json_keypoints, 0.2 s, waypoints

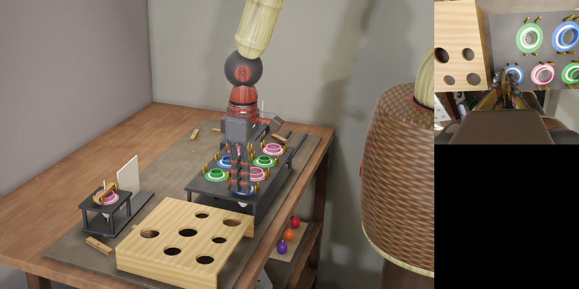R 451 159 103, 0 0 -100, 0 -100 0, 3. Base. Camera 89 1158 687, 36 -84 -41, -92 -39 0
{"arm": {"points": [451.7, 158.5, 222.7, 451.3, 170.0, 102.8, 451.3, 147.3, 102.7]}, "base": [0.0, 0.0, 0.000]}

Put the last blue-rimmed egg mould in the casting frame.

{"arm": {"points": [451.4, 158.2, 222.2, 450.9, 177.1, 102.3, 450.9, 139.5, 102.2]}}
